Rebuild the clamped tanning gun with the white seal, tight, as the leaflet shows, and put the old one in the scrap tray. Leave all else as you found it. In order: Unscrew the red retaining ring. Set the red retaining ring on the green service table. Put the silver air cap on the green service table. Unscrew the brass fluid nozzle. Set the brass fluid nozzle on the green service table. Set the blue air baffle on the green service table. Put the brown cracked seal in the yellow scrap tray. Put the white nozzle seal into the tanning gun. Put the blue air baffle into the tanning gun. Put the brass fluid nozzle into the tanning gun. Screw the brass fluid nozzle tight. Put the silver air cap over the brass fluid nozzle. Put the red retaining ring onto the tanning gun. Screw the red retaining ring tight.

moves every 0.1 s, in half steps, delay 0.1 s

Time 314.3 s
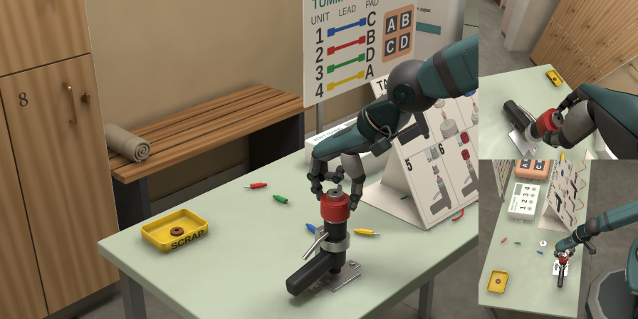C526 R530638493500600500419500558026t515518625i515574625m506543570e622549432

Rt503495500i499505500
hold
Rt500497500
Rt498498500i501501500
hold
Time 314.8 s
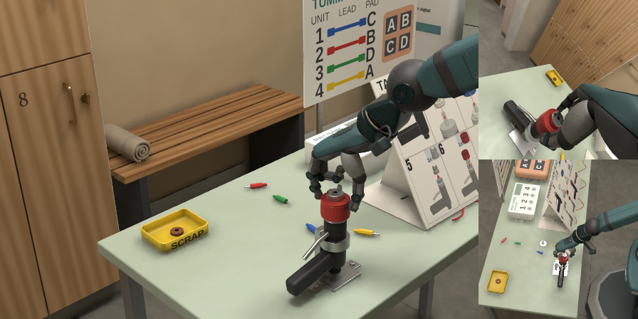C526 R530637493500600500419500558033t517513624i514579625m506543570e622549432

Rt500501500i500501500
Rt499501500i500501500m500500503
Ri501502500m500500504
Rt499503500i501497500
Rt499505500i501495500
hold
Rt500505500i500495500
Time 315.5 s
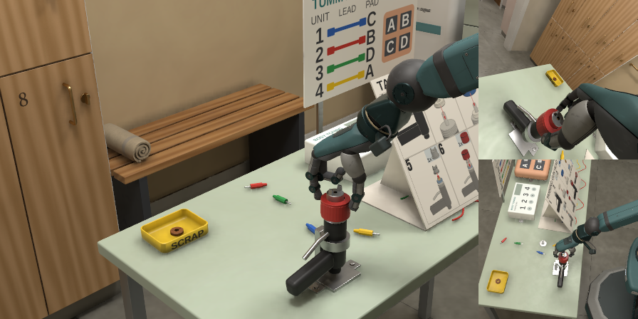C526 R530637493500600500419500558032t515514625i515579625m506543574e622549432

Rt500499500i500498500
Rt500503500i500496500
Rt501508499i501493499m500500497
Rt501512498i501490498
Rm500500497
Rt501512498i501489498m500500497
Rm500500497
Rm500500497
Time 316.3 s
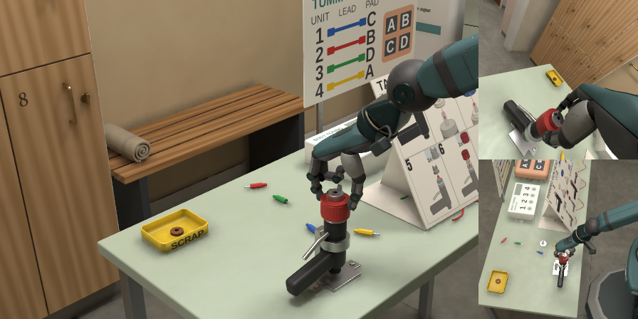C526 R530638493500600500419500558026t515518624i515574625m506543570e622549432

Rm500500497
hold
Rm500500497
hold
Rm500500497
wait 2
Rm500501499
hold
